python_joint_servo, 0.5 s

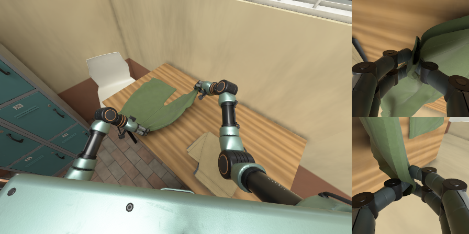R joints 30 -9 77 21 -63 -59, 715 -65 197, 64 46 -62, 24 64 73, 0, tips 0 -8 145, 12 5 148, -12 4 147. L joints -2 23 108 54 -88 -115, 444 211 102, 18 -53 -83, 62 71 -32, 0, tips 0 10 146, 12 -6 147, -12 -5 147. Torso joints 791. Base. Camera 124 8 741, 56 6 -83, 10 -99 0
right.servo_j([0.520, -0.154, 1.343, 0.371, -1.104, -1.022])
right.gripper.move(0.000)
right.move_thumb(0.000, -0.008, 0.145)
right.move_index(0.012, 0.005, 0.148)
right.move_middle(-0.012, 0.004, 0.147)
left.servo_j([-0.038, 0.400, 1.891, 0.939, -1.543, -2.013])
left.gripper.move(0.000)
left.move_thumb(0.000, 0.010, 0.146)
left.move_index(0.012, -0.006, 0.147)
left.move_middle(-0.012, -0.005, 0.147)
torso.move(0.791)
base.move(0.000, 0.000, 0.000)

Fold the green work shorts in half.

right.servo_j([0.524, -0.154, 1.334, 0.371, -1.101, -1.022])
right.move_thumb(0.000, 0.016, 0.132)
right.move_index(0.012, -0.016, 0.137)
right.move_middle(-0.012, -0.015, 0.136)
left.servo_j([-0.034, 0.399, 1.885, 0.940, -1.544, -2.016])
left.move_thumb(0.000, -0.002, 0.140)
left.move_index(0.012, 0.004, 0.143)
left.move_middle(-0.012, 0.005, 0.143)
base.move(0.072, 0.050, 0.067)
